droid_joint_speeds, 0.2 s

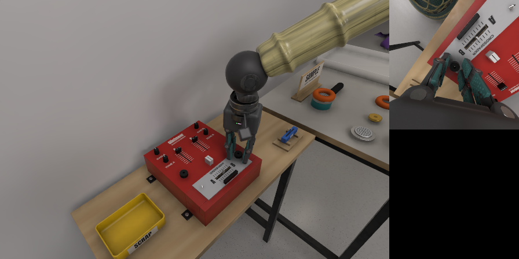R joints 156 34 35 129 -50 -59 112, 533 -155 96, 0 0 -100, 81 58 0, 30. Torso joints 412. Camera 208 162 564, 66 -37 -65, -54 -84 -6

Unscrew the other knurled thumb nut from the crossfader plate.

[0.21, -0.26, -0.31, 0.00, 0.30, 0.24, 1.38, 0.92, -0.001]
